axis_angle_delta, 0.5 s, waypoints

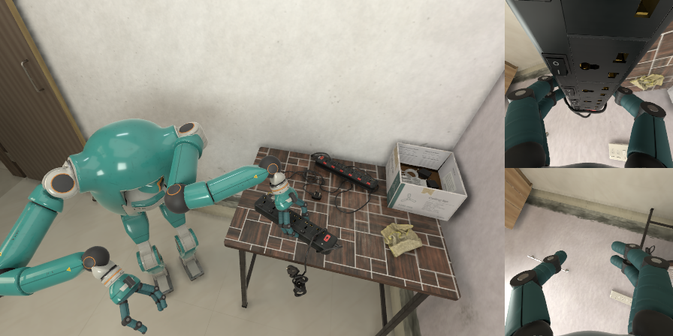R 578 -113 105, 77 36 -53, -59 72 -38, 66, tips 0 -42 146, 12 41 147, -12 41 147. L 587 409 192, 55 19 -81, -32 95 0, 62, tips 0 39 146, 12 -40 146, -12 -40 146. Camera 977 -9 972, -63 37 -68, 51 86 0

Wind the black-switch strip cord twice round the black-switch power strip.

right position: -0.1 0.0 0.1; gripper: 6.6; thumb: 0.0 0.0 0.0; index: 0.0 0.0 0.0; middle: 0.0 0.1 0.0
left position: -2.4 1.3 -7.5; rotation: -0.04 0.00 -1.00 2.4; gripper: 4.7; thumb: 0.0 -3.1 -0.8; index: 0.0 2.2 -0.4; middle: 0.0 2.7 -0.6
